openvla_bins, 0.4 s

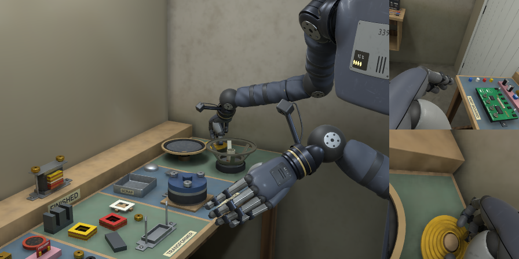R 78 51 1970, 0 95 31, -26 -30 92, 26, tips 16 18 107, 16 75 107, 6 44 75, -10 40 66, -21 39 60. L 56 130 1015, -75 48 46, 41 -21 89, 96, tips 15 12 123, 21 -106 124, 4 -106 125, -13 -107 122, -28 -104 102. Camera 678, 1 -95 -31

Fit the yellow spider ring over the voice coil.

128 134 130 128 128 128 71 128 128 128 128 128 128 128 128 128 128 128 128 128 128 128 128 128 128 128 128 128 255 128 128 128 128 128 128 128 128 128 128 128 128 128 128 128
